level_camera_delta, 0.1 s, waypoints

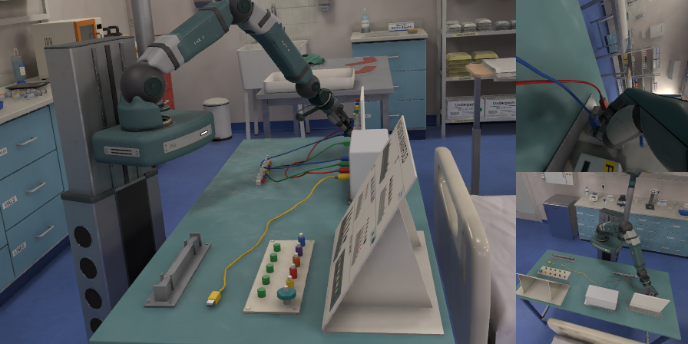R 263 487 1977, 56 81 -14, 27 -2 96, 1, tips 18 37 123, 16 62 125, 7 44 63. Base. Camera 554, -2 29 96, 100 8 0

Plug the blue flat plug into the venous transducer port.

R500501501500501500504t501498499i501504500m500500500
